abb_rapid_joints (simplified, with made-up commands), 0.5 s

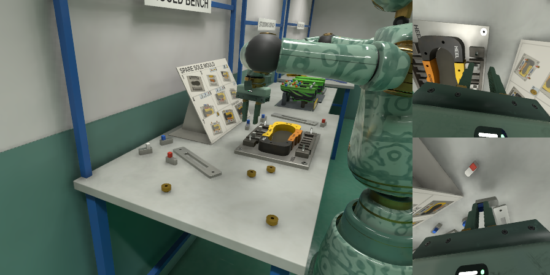R joints 109 47 -109 78 -110 93 20, 584 -341 89, 0 0 -100, -32 -95 0, 12. L joints 107 23 -100 99 -119 101 126, 492 77 104, 2 5 -100, 99 -15 1, 33. Torso joints 255. Base. Camera 198 1003 409, 42 -83 -37, -89 -46 3
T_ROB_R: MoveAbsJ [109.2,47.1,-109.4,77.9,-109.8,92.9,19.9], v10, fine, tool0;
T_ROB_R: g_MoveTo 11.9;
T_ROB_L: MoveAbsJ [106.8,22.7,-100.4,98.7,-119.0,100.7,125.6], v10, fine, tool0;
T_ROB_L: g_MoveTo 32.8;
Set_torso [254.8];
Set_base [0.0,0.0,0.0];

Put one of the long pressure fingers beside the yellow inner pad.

T_ROB_R: MoveAbsJ [110.4,39.0,-104.6,93.2,-112.8,96.8,69.8], v300, fine, tool0;
T_ROB_R: g_MoveTo 0.0;
T_ROB_L: MoveAbsJ [116.3,27.7,-113.3,93.4,-124.2,91.3,76.0], v300, fine, tool0;
Set_torso [253.0];
